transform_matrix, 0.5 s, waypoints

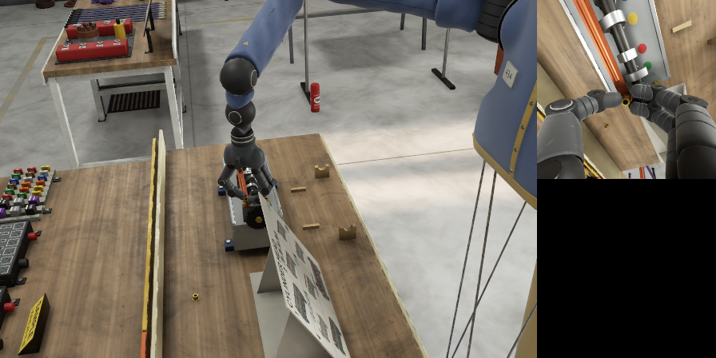R 747 -275 177, 1 0 -100, -88 47 -1, 11, tips 0 -18 158, 15 16 160, -15 16 160. Base. Camera 873 1090 1081, -12 -84 -52, -98 17 -5
matrix: -0.466 -0.885 0.006 0.747 -0.885 0.466 -0.004 -0.275 0.001 -0.007 -1.000 0.177; gripper: 0.011; thumb: 0.000 -0.018 0.158; index: 0.015 0.016 0.160; middle: -0.015 0.016 0.160
base: 0.000 0.000 0.000

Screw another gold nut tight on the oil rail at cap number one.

matrix: 0.460 -0.888 0.008 0.755 -0.888 -0.460 -0.006 -0.276 0.009 -0.004 -1.000 0.177
